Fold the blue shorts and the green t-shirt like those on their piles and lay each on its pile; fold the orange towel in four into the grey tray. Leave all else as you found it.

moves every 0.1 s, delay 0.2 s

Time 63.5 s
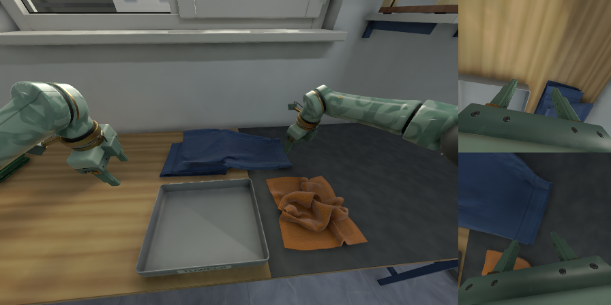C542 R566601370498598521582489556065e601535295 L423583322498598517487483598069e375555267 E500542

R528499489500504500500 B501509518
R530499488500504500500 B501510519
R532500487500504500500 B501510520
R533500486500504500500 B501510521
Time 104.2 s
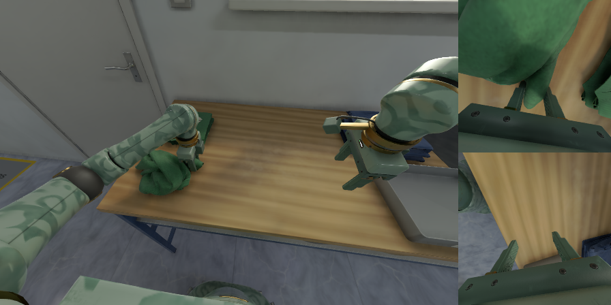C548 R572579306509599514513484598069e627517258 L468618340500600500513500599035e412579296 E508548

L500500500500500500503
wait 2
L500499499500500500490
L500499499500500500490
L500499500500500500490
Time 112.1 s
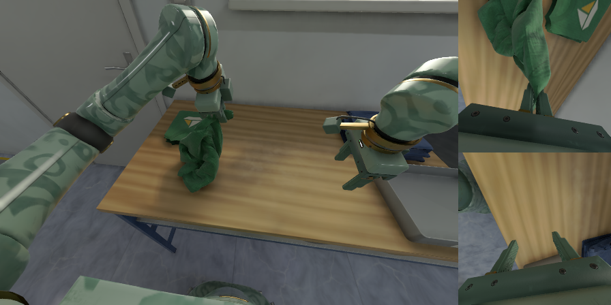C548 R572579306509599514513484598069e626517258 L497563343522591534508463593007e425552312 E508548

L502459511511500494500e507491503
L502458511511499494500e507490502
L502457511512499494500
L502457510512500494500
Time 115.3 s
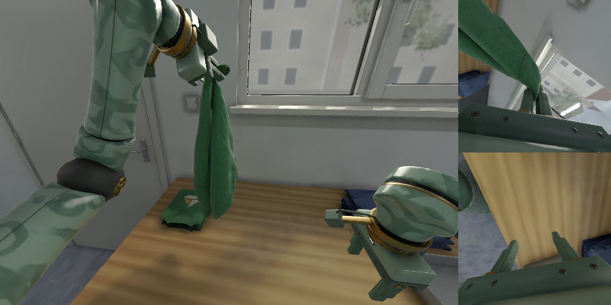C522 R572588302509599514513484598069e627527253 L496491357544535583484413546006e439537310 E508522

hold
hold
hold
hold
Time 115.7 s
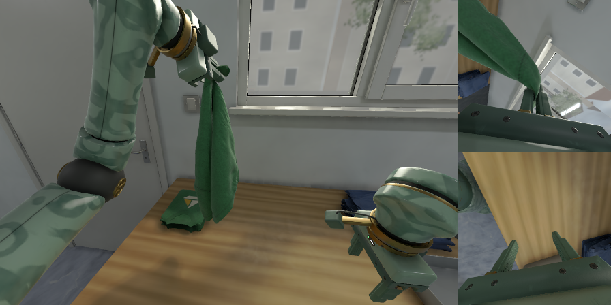C522 R572588302509599514513484598069e627527253 L496491357544535583484413546006e439537310 E508522

hold
hold
hold
hold
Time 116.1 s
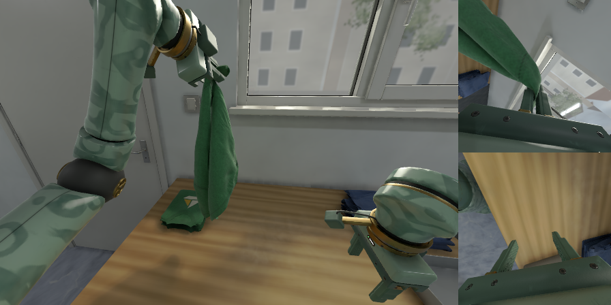C522 R572588302509599514513484598069e627527254 L496491357544535583484413546006e439537310 E508522

R495499502505504504500 L506499499500497500500
R491499504509508508497 L511498498500494500500
R490499504511510510500 L515498497500493500500
R490499505512510510500 L515499498500493500500
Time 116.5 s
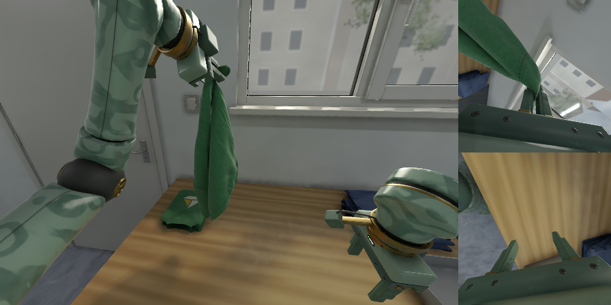C522 R571588302508598517516482597069e627527253 L497491357543535583483413546006e440536310 E508522

R489499506512509510500 L513499498500493500500
R489498505512509510497 L513498498500493500500
R490498505512509511500 L514498498500493500500
R491498505512509510500 L514498497501493500500
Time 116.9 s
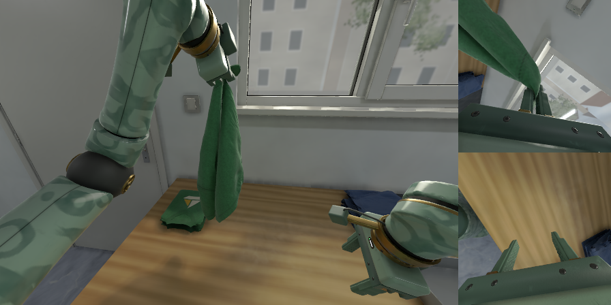C522 R566588305497594533533470590066e630532249 L503491356534535587478413544006e445533309 E508522

R491498505511510510500 L514499497500493500500
R490498506511510510497 L513498498500493500500
R491498506510509509500 L513498498500493500500
R494498504507505506500 L513499497500494500500
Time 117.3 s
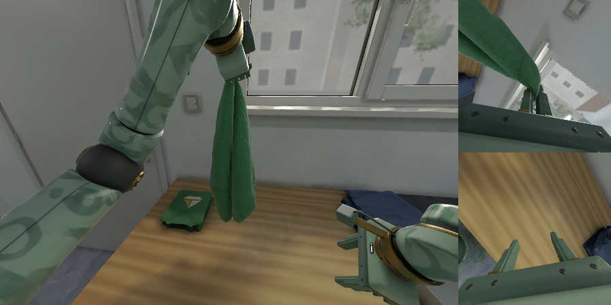C522 R562587307489586549550462578063e632537246 L509490356525535590474413541006e452529308 E508522

L508499498500496500500
hold
hold
hold
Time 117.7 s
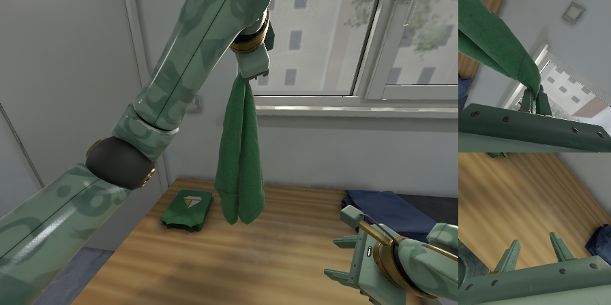C522 R560587309486580559560459569060e633539246 L514490355517535592471413539006e458526306 E508522

hold
hold
hold
hold
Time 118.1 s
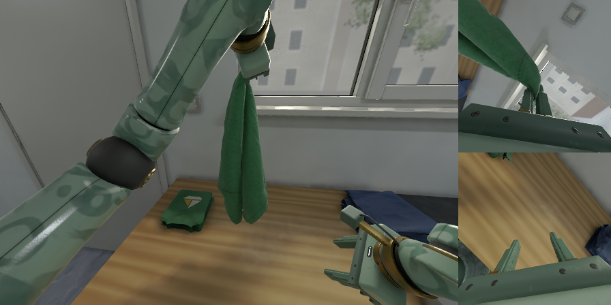C522 R560587309486580559560459569060e633539246 L514490355517535592470413538006e458526306 E508522

hold
L500499499
hold
hold
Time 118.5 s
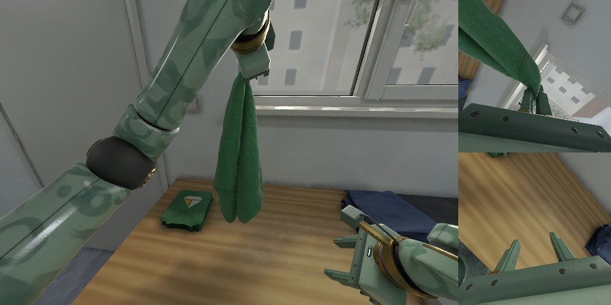C522 R560587309486580559560459569060e633539246 L514490355517535592471413539006e458526306 E508522

hold
hold
hold
hold
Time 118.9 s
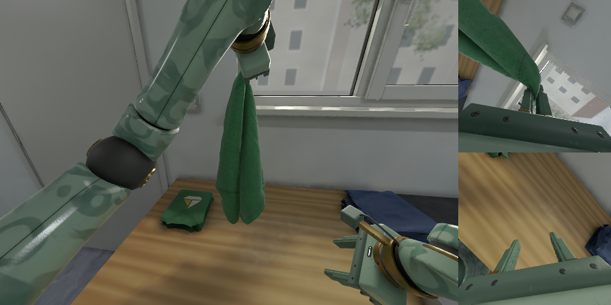C522 R560587309486580559560459569060e633539246 L514490355517535592471413539006e458526306 E508522

hold
hold
hold
hold
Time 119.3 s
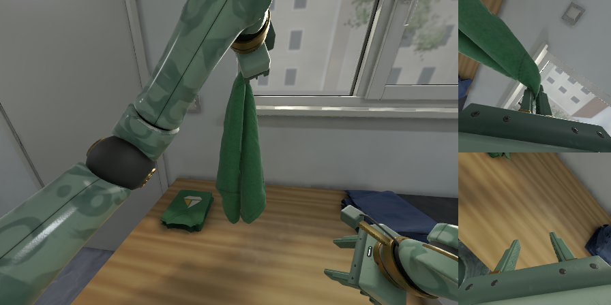C522 R560587309486580559560459569060e633539246 L514490355517535592471413539006e458526306 E508522

hold
hold
hold
hold
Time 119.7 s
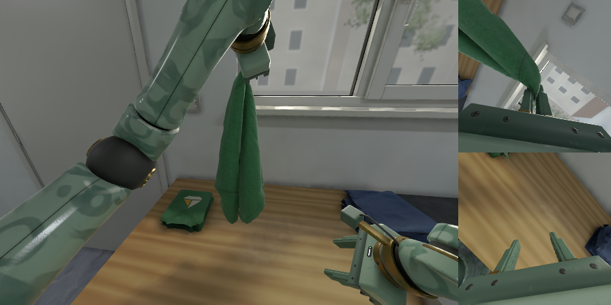C522 R560587309486580559560459569060e633539246 L514490355517535592471413539006e458526306 E508522

hold
hold
R491500509503501507496 L504499502500497500500
R482501519507501514500 L509499505500494500500
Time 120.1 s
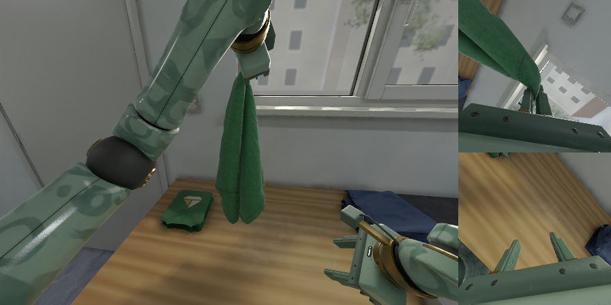C522 R560587309486580559560459569060e633539246 L514490355517535592471413539006e458526306 E508522

R479502523509501517500 L512498506500493500500
R479501523509501517504 L512498505500493500500
R478500523509501517500 L510498505501493500500
R479499522509501517500 L510499505501493500500
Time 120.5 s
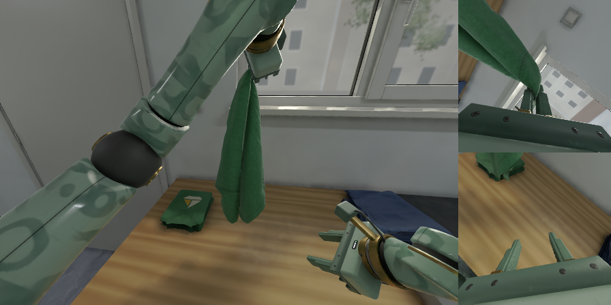C522 R553588317473570566568465565057e632543247 L517490357509535593468413536006e462523304 E508522

R481501516506500518500e497515504 L510499505500494500500
R484502510503500518496e499515500 L510498505500494500500
R485503507502500518500 L509498505500494500500
R484503507501500518496 L509499505500494500500
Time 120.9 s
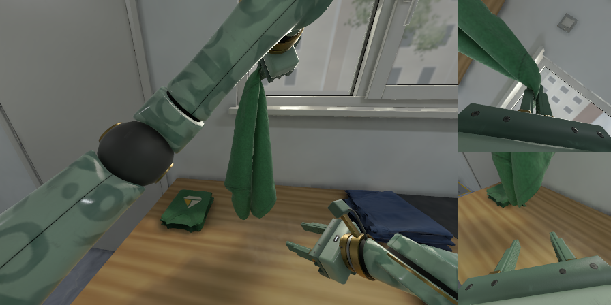C522 R544588325458555572576477561060e631551250 L522489360500535594464413533006e469520300 E508522

R484503507501499517500e496532498 L509499506500494500500
R486502507502499516500e493541495 L508499505501494499500
R493501504502500510500e495530494 L505498502
R498499501501500504500e498512497
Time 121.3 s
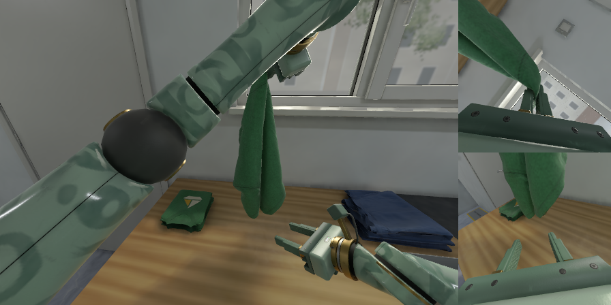C522 R538590328446542573579496561055e630560250 L525489363491535593461413529006e476515295 E508522

R499499500 L499499499500500500500
hold
hold
L500499499
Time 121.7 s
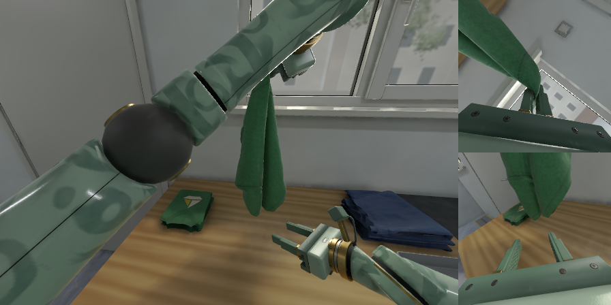C522 R537590329443537573579500561055e629568249 L526488363489535593460413528006e478513292 E508522

hold
E499502
E489514
E474532
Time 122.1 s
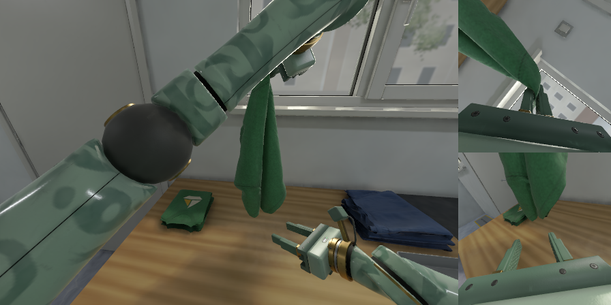C522 R536590329443537573579500561055e629568249 L526488363489535593460413528006e478513292 E508522

E466543
E471536
hold
hold
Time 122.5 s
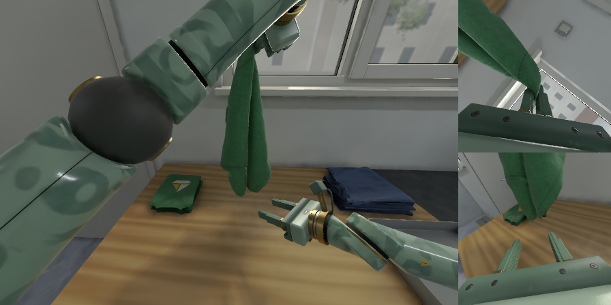C529 R526587332436537567572500569055e626565262 L513485366480535592458413524006e472510291 E502529

hold
hold
hold
hold
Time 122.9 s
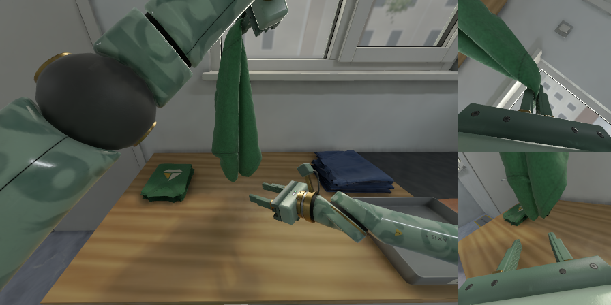C532 R522586334433537564570500572055e624564268 L507484366476535591457413522006e469509290 E500532

hold
hold
R490502507
R479505515e480519517
R474507519e474525519
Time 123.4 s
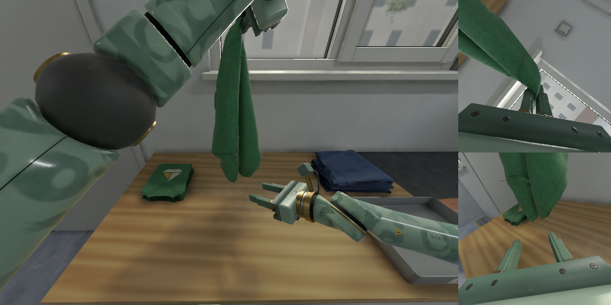C532 R522586334433537565570500572055e624564268 L507484367476535591457413522006e469509290 E500532

R475507519e473523517
R475507518e473520516
R476506518e473517515
R481502515
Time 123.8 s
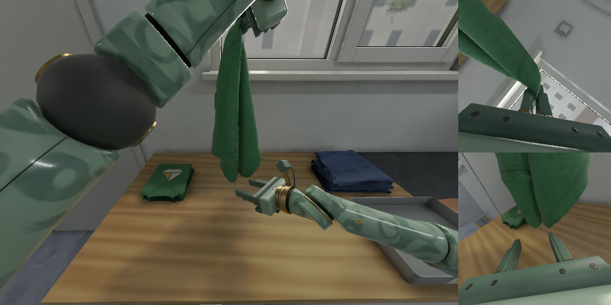C532 R511590342433538564569500572055e615573275 L507485367476535591457413522006e469509290 E500532

R486496512
R488493511
R488493510
R489493511
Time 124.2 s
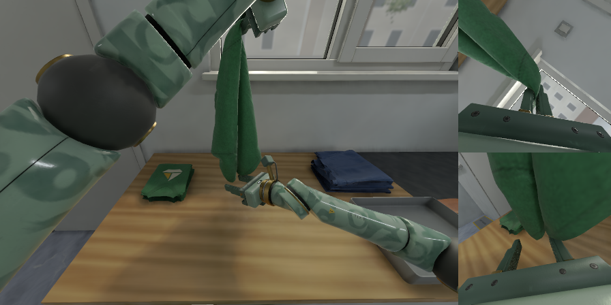C532 R503590348433538564569500572055e605577281 L507485367476535591457413522006e469509290 E500532

R490494510
R493496506
hold
hold
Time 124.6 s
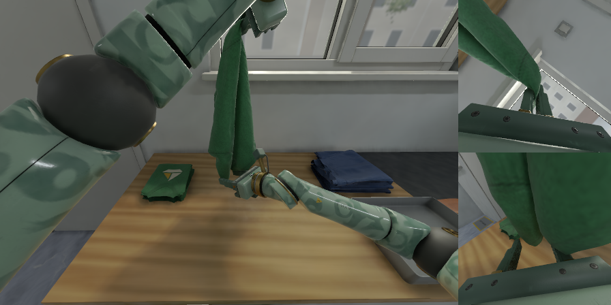C532 R499588353433538564570500572055e600576285 L507485367476535591457413522006e469509290 E500532

R500499499
hold
hold
hold
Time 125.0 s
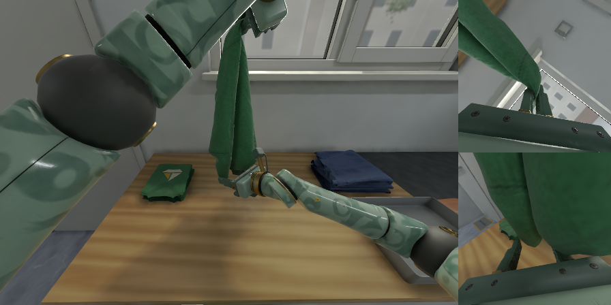C532 R498588353433538564570500572055e599576286 L507485367476535591457413522006e469509290 E500532

hold
hold
hold
hold
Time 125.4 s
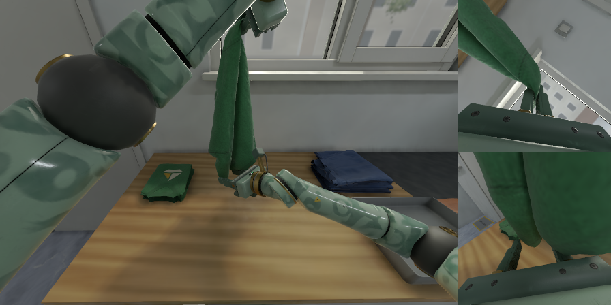C532 R498588353433538564570500572055e599576286 L507485367476535591457413522006e469509290 E500532

hold
R497499502500500500490
R495499505500500500490
R493499506500500500492
R494500505
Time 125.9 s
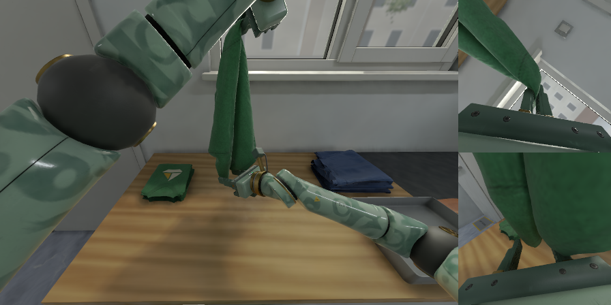C532 R498588354433538564570500572045e599576286 L507485367476535591457413522006e469509290 E500532

R497499503500500500503
R499499501
hold
R500499499500500500490
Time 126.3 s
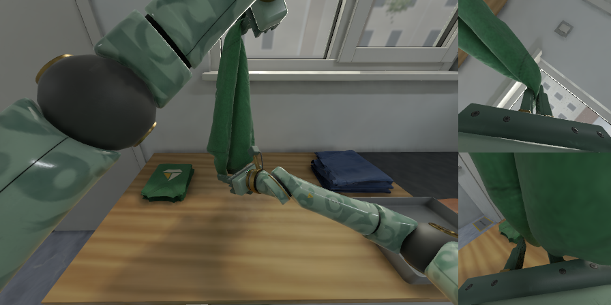C532 R496588356433538564570500572040e596576288 L507485367476535591457413522006e469509290 E500532

hold
R500499499501500500497
R500500499501500500490
hold
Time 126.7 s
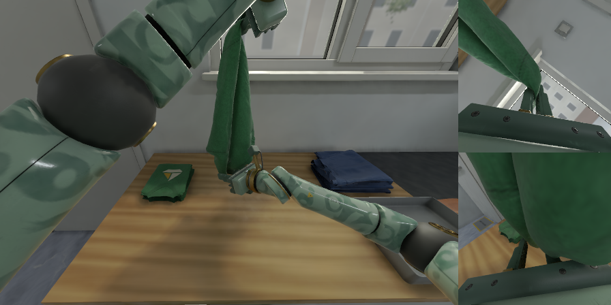C532 R496588356433538564569501572030e596576288 L507485367476535591457413522006e469509290 E500532

R500499500500500500510
R500499500500500500490
R500499499500500500490
R500500499500500500496
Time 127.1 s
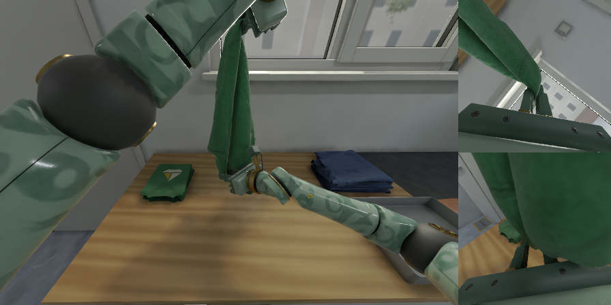C532 R496588356433537565569500572030e596576288 L507485367476535591457413522006e469509290 E500532

hold
hold
hold
R500499499500500500491
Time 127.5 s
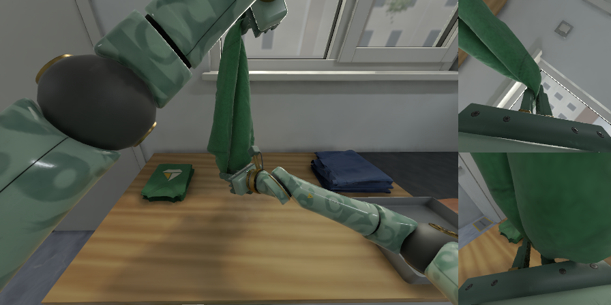C532 R496588356433537565569500572018e596576288 L507485367476535591457413522006e469509290 E500532

hold
hold
hold
R500499500500500500495
hold
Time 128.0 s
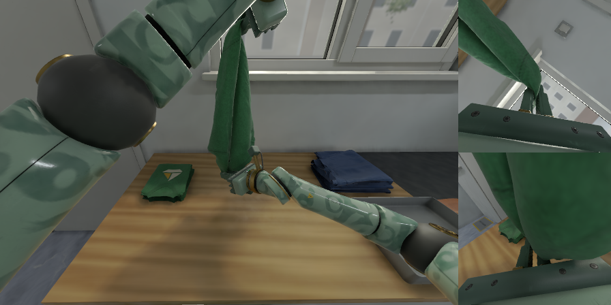C532 R496588356433537564569500572009e596576288 L507485367476535591457413522006e469509290 E500532

hold
hold
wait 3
R507496494499499497500 L493500503501500494500
R514493488497497494500 L487502506502499487500
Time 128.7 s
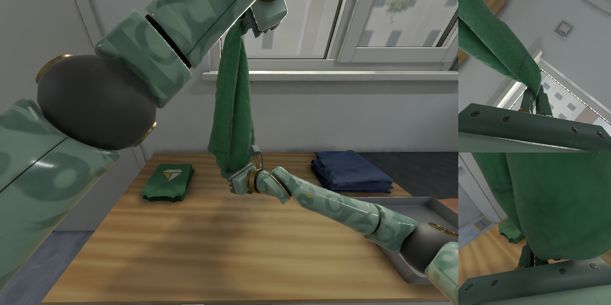C532 R496588356433537564569500572004e596576288 L507485367476535591457413522006e469509290 E500532

R516492486496495492500 L484502508502499484500
R517492486496495492500 L485502508503499484500
R517491487497495492500 L485502508503499485500
R517491487497495492500e516475498 L485503508502499485500
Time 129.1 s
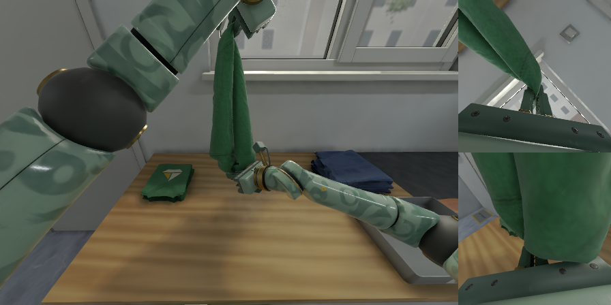C532 R501585352434545560566497575004e602570287 L502486370482536592442421519006e464512293 E500532

R517491487497496492500e515475497 L484502508502499484500
R518491487497496493500 L485502508502499484500
R518489491500497493500 L485502505502498484500
R517487495503498492500 L485503502501497484500
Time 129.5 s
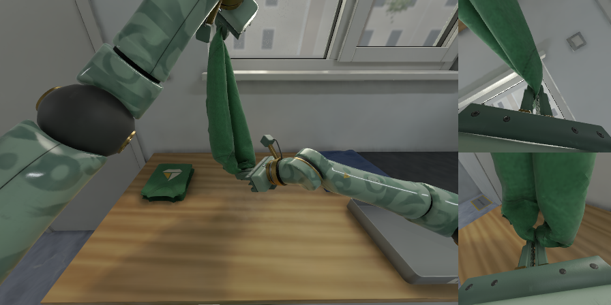C532 R509581346436555554561493579004e609559286 L496487373489536593425436516006e457517297 E500532

R517486498505498492500 L485504501500497484500
R517485499506499492500 L485505501500497484500
R517485499506499492500 L485505501500497484500
R517485498505499492500 L485504501500497484500
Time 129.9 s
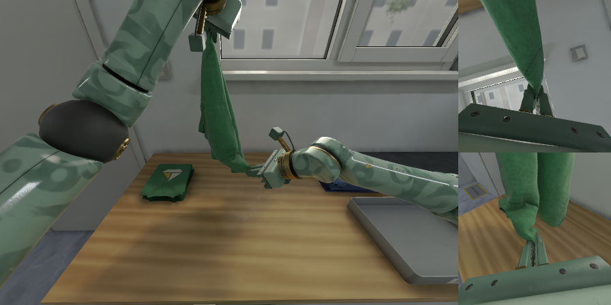C532 R517575345441559555557483580004e614552284 L489489375494537593411456512006e451522300 E500532

R517486498505499492500 L485504501500497484500
R517486498506499493500 L485504501500497485500
R517486498506499493500 L485504501499497485500
R518485499506499492500 L485504501500497484500
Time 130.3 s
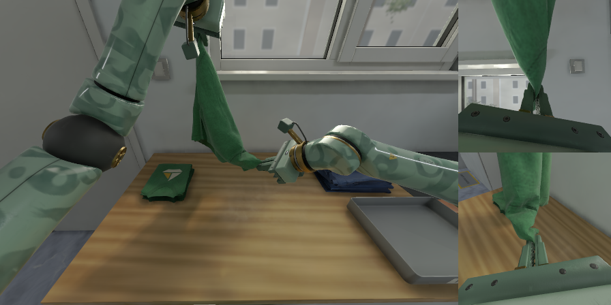C532 R524569344447561559553470579004e617546281 L483491375499537593403478508006e447527301 E500532

R518485499505499492500 L485504501500497484500e487511502
R517484499505498492500 L485504501500497484500
R518480502506498491500 L485507497499496484500
R519476506506499490500 L485512492498496485500
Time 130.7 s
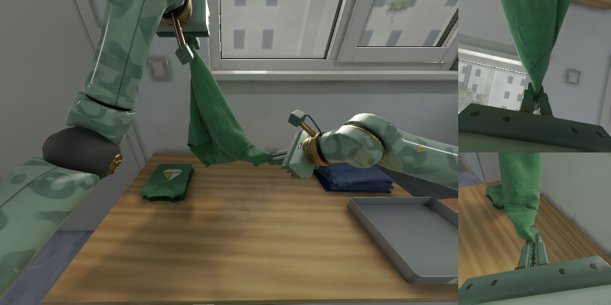C532 R532563344453562563548458577004e621542277 L477493376504537593400501504006e442532302 E500532

R520474508506500489500 L486513490497496486500
R520474507506499489500 L485513491497495486500
R521473508506499489500 L485513491497495485500
R521473508506499489500e502483494 L486513490496495485500
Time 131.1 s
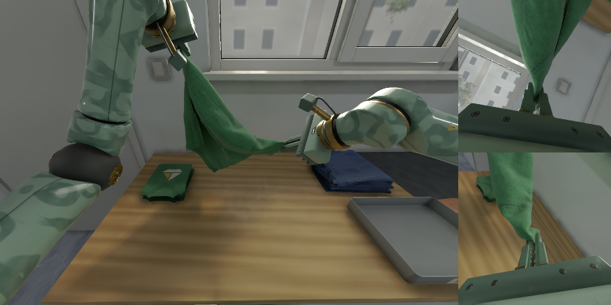C532 R540553347461562568539445574004e623536274 L471498373507538592403524498006e439540303 E500532

R520473508506499489500e500481495 L486513490496495485500
R519472508506499489500 L486514491497495486500
R515471511506500489500 L489516491497494486500
R511469514506500489500 L493518492496494485500
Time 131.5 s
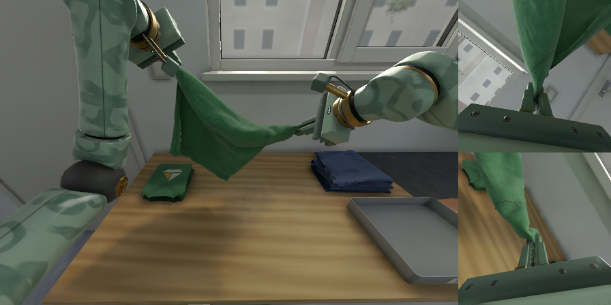C532 R549542350470562572527433569004e623529272 L465504369510541591411544489006e439548303 E500532

R510468516506500490500 L495519492495494485500
R510468516506499490500 L494520492495494485500
R510468515506499490500 L495519491496494485500
R509470514505500490500 L495518492496494486500
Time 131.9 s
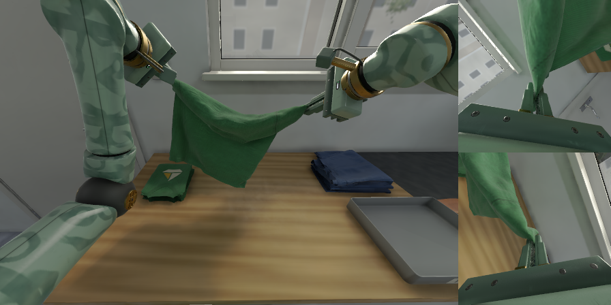C532 R554529357478560577516424563004e621522273 L461512366511544589424562479006e442557302 E500532

R505481509503500494500 L497511495497496491500
R502493503502500498500 L498504498
L500500499
hold
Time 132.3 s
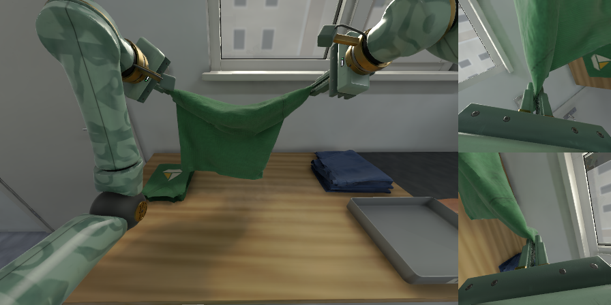C532 R557519362484558580507420559004e617516275 L460518363513545588437573472006e446564300 E500532

hold
R499499499
hold
R499499499
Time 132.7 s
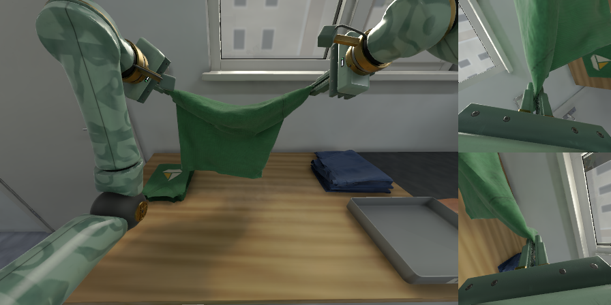C532 R557519362484557581507419559004e617517275 L460518363513546588437572472006e446564300 E500532

hold
hold
hold
E500499
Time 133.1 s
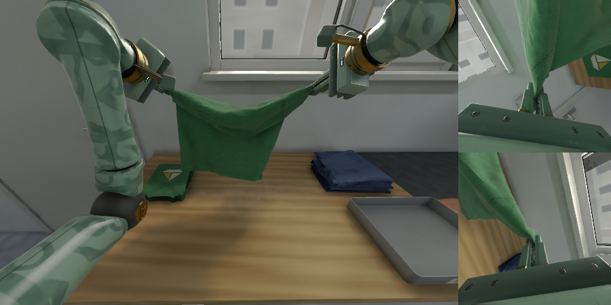C532 R557519362484557580507419559004e617516275 L460518363513546588437572472006e446564300 E500532

E500490
E500476
E500468
hold
